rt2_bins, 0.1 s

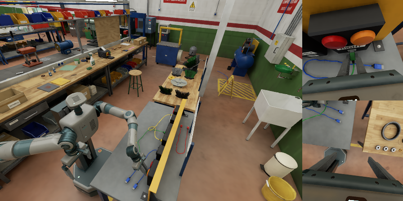R 455 -383 364, 0 0 -100, 0 -100 0, 128. L 791 -123 70, 50 0 -87, 0 -100 0, 21. Base. Camera 978 -636 1210, -27 76 -59, 93 37 5

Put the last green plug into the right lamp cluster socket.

0 128 128 128 128 128 128 0 131 128 128 128 128 128 255 128 128 128
